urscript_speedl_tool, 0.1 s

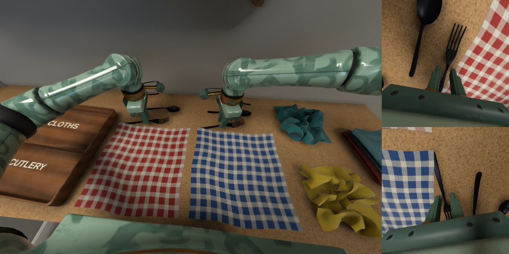R 124 403 311, -2 100 0, -13 0 99, 21. L -183 404 332, 0 100 0, 11 0 -99, 21. Base. Head 6 54. Camera 1250, 0 81 58, 100 0 0

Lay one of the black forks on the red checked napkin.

speedl(in_tool([0.000, -0.001, 0.011, 0.00, 0.00, 0.00]), a=5) # right
rq_move(207) # right
speedl(in_tool([0.001, -0.004, 0.011, 0.00, 0.00, 0.00]), a=5) # left
rq_move(206) # left
set_base([0.000, 0.000, 0.00])
set_head([0.00, 0.00])
